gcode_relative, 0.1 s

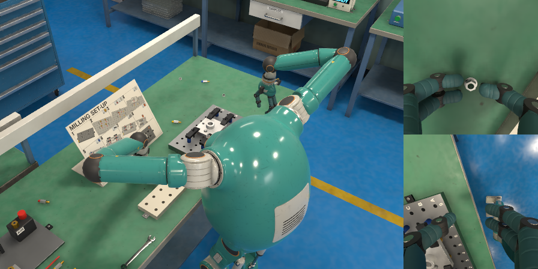R 281 -399 159, 1 1 -100, -100 0 -1, 42, tips 0 -30 146, 12 28 146, -12 29 147. L 386 225 5, 0 0 -100, -84 -54 0, 20, tips 0 19 130, 12 -17 130, -12 -18 130. Base. Camera -661 811 1311, 56 -49 -66, -65 -76 1

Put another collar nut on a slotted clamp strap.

T1 G91 G1 X0.0 Y0.0 Z0.0 A0.0 B0.0 C0.0 S41.5
T2 G91 G1 X0.0 Y0.0 Z0.0 A0.0 B0.0 C0.0 S13.0
T2 M100 (thumb) 0.0 -1.6 0.1
T2 M100 (index) 0.0 1.2 0.0
